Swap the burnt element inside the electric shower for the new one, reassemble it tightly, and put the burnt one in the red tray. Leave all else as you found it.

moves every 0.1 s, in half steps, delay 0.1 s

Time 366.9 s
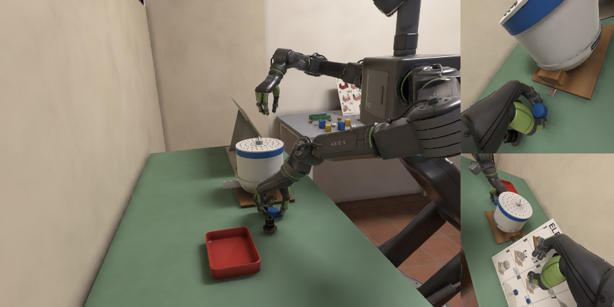C518 R535557555500600500425500434032t515523624i524570626m506571625r490541566l479539559e598522631 L523611452500600500588500452028t515475624i524432626m506431625r490459566l478460559e588537381

Lt500501500i500501500m500504500
Lm500505500
Lt500495499i499504499m500501500
Lt501485497i499508498m500503499r500500498l501500499
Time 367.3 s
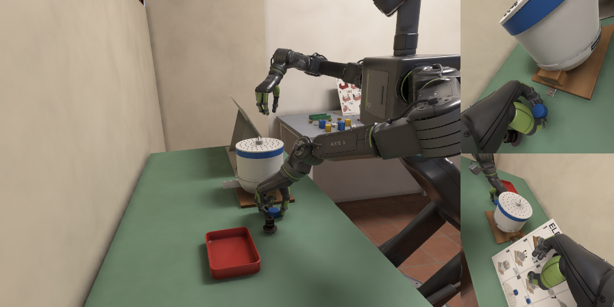C518 R535557555500600500425500434032t515523624i524570626m506571625r490541566l479539559e598522631 L523611452500600500588500452027t515476625i524434626m506434625r490459566l478460559e588537381

Lt501481496i499510498m500504498r500500497l501500497
Lm500506498
L503478500500492500500i499511497m500507497r500500497
L501444501500480500500t502484495r500500497l500500498
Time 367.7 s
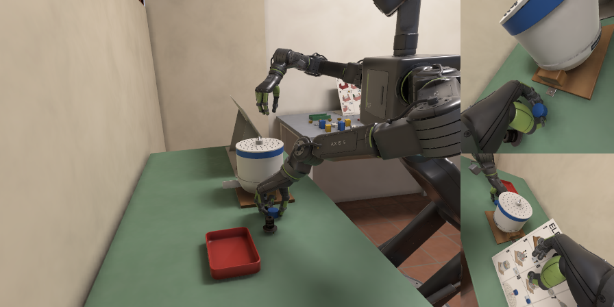C518 R535558555500600500425500434032t515523624i524570626m506571625r490541566l479539559e598522631 L523609452500600500589500454024t515473625i524434626m506434625r490459563l479460557e588537381

L501416504500460500500i498511497l500500498
L502400511500438500500t502482495r500500497l500499498e476470512
L501396518500426500500t503480494i498512496m499508497l501499498e452462531
L498398527500422500500t503478493i498513496m499509497r500499497l500499498
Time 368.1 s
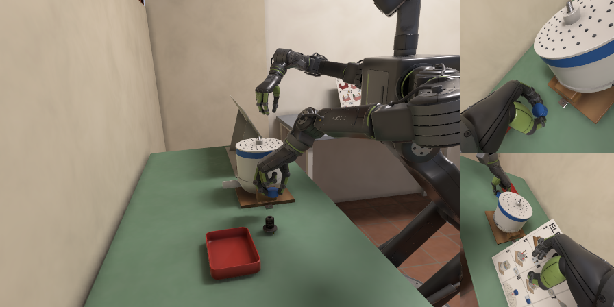C518 R535557554500600500425500434032t515523624i524570626m506571625r490541566l479539559e598522631 L523589454500600501600500495024t515473624i524435626m506434625r490459559l479460554e583531384

L499406534499426499500l500499498
L497412541499432499500m500508497r500499498l500500498
L497420547499436499500l500499498
L498430554500440497500e434438594
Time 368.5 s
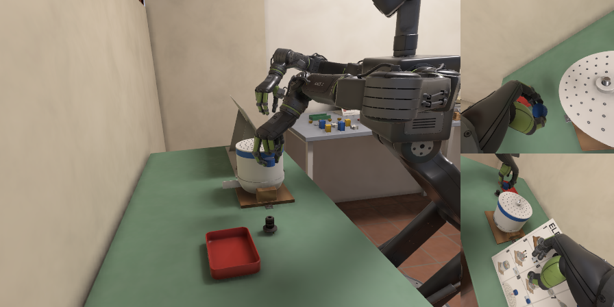C518 R535557555500600500425500434032t515523624i524570626m506571625r490541566l479539559e598522631 L522571462500600500589500546023t515473624i524435626m506434625r490458557l479459552e567522399

L498440557501446499500r499499499e451422594
L495444556500450500500e464422599
L495452556499452499500e474428598
L497458555499456499500e485432596
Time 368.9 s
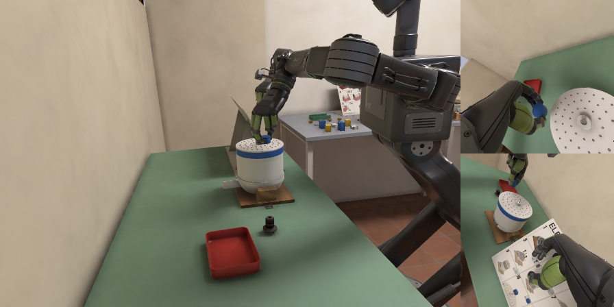C518 R535558555500600500425500434032t515523624i524570626m506571625r490541566l479539559e598522631 L520559474500600500565500576023t515473624i524435626m506434625r490458556l478458551e558506420

L498462551500458500500e495440592
L497468547500456500500e501448589
L497474544500454500500e504456589
L496480542500450500500e508464591
